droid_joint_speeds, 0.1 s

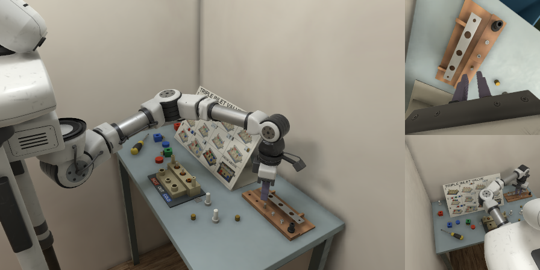R joints -19 101 88 89 79 92 -21, 742 -244 70, 0 0 -100, -75 -66 0, 20. Torso joints 545. Base. Camera 208 -750 646, 46 75 -47, 86 -51 1

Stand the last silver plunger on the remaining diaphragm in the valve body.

[-0.01, -0.04, 0.04, 0.05, 0.07, -0.07, -0.01, 0.82, 0.000, 0.000, 0.000, 0.00]
